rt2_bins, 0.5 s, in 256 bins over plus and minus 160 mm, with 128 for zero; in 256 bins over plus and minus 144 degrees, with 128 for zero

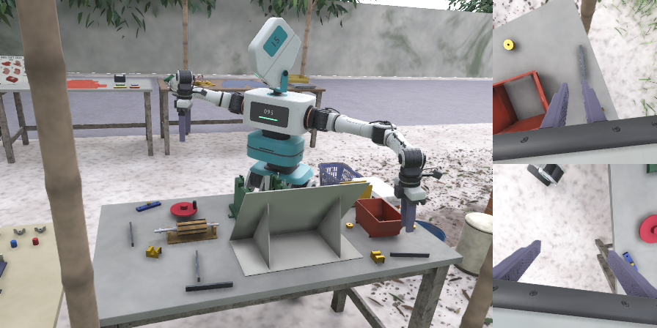R 420 -280 247, 0 0 -100, 87 50 0, 128. L 402 703 113, -11 14 -98, 83 56 -2, 25. Base. Camera 1625 749 748, -80 -46 -37, -52 85 5

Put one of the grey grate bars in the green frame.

0 128 128 128 128 128 128 0 134 149 97 129 128 128 205 128 128 128
